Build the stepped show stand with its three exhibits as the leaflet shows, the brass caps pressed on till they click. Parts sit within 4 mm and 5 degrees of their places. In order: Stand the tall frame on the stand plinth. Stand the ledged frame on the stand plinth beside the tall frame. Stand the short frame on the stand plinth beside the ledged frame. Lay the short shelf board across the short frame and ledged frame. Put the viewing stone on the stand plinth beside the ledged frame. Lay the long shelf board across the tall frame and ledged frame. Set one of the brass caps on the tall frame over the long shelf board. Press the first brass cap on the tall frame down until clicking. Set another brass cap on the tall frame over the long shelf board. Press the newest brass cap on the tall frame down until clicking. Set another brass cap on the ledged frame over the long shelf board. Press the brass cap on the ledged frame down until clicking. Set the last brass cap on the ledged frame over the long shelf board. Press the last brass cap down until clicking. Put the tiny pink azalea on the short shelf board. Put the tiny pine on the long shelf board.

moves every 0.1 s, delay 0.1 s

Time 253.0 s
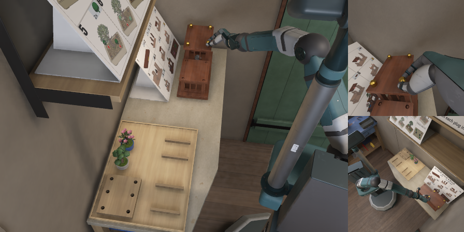C550 R542735553428565524532501595004t515534624i516562625m507545562e606658445

hold
hold
R500503499501500500500
R500506499501500501500
R500507500501500501500
R500506500
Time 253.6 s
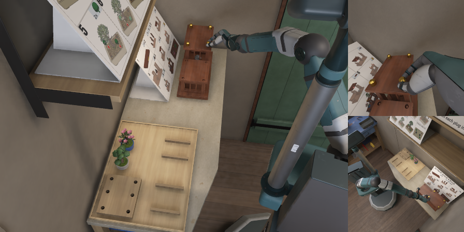C550 R542737553428564525532500595004t515534624i516562625m507545562e606659445

R500505500
R500504500
hold
Rt503512496
hold
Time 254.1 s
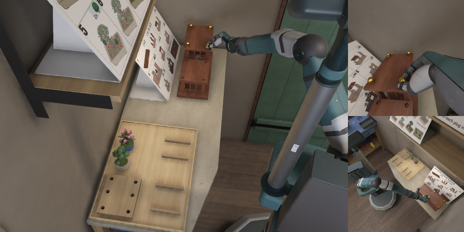C550 R542739553427564525532500595004t515535624i516562625m507545562e606660446

hold
Rt501506498i501494498
Rt499500500i500499500
Rt499498500i500502500
Rt500496500i500504500
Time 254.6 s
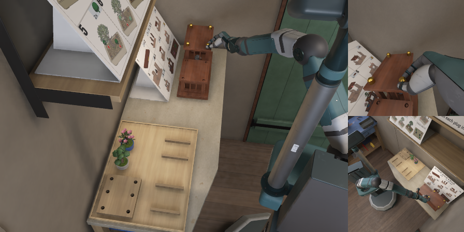C550 R542739553427564525532500595005t515534624i516563625m507545562e606660446

Rt500497500
Rt500497500m500500501
Rt500497500m500499505
Rm500499506
R500497500m500500506
